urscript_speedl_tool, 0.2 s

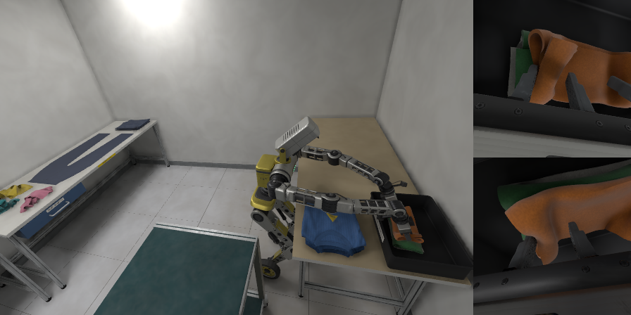R 735 1033 735, 45 89 -1, 25 -11 96, 50. L 781 1028 882, 41 82 -39, -41 -22 -88, 45. Base. Camera 1913, -7 54 84, 99 13 0

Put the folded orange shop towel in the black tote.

speedl(in_tool([-0.002, -0.029, -0.005, 0.01, 0.01, -0.05]), a=5) # right
rq_move(68) # right
speedl(in_tool([0.001, -0.013, -0.008, 0.03, 0.01, -0.05]), a=5) # left
rq_move(83) # left
set_base([0.000, 0.000, 0.00])
